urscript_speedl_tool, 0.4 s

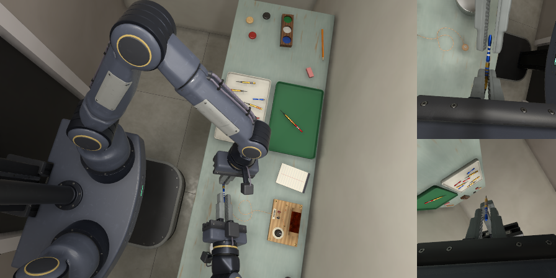R 44 793 8, 1 34 94, -87 -45 17, 13. L 47 803 61, -25 91 -33, -97 -23 9, 6. Camera 982, 0 98 22, 100 0 0

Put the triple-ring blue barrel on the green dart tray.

speedl(in_tool([0.000, 0.000, -0.001, 0.00, -0.02, -2.01]), a=5) # right
rq_move(226) # right
speedl(in_tool([0.000, -0.002, -0.001, -0.25, 0.00, -0.01]), a=5) # left
rq_move(255) # left
